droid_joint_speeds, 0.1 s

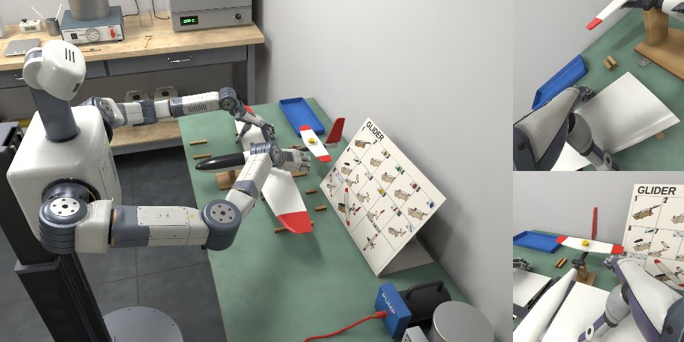R joints 75 -1 -82 63 52 -45 78, 655 209 105, -6 58 -81, 100 9 -1, 96, tips 15 -28 114, 21 121 114, 4 122 115, -13 122 112, -28 116 93. L joints 28 57 -20 81 55 -60 10, 600 497 16, -1 -3 -100, -100 -10 1, 96, tips 15 28 114, 21 -121 114, 4 -122 115, -12 -122 112, -29 -118 91. Torso joints 704. Base. Camera 373 -933 1000, 13 77 -62, 99 -16 -1

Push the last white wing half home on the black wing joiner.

[0.00, 0.00, 0.00, 0.00, 0.00, 0.00, 0.00, 0.00, 0.000, 0.000, 0.000, 0.000, 0.000, 0.000, 0.000, 0.000, 0.000, 0.000, 0.000, 0.000, 0.000, 0.000, 0.000, 0.02, -0.03, -0.02, -0.03, -0.02, 0.01, 0.00, 0.00, 0.000, 0.000, 0.000, 0.000, 0.000, 0.000, 0.000, 0.000, 0.000, 0.000, 0.000, 0.000, 0.000, 0.000, 0.000, 0.000, 0.000, 0.000, 0.00]
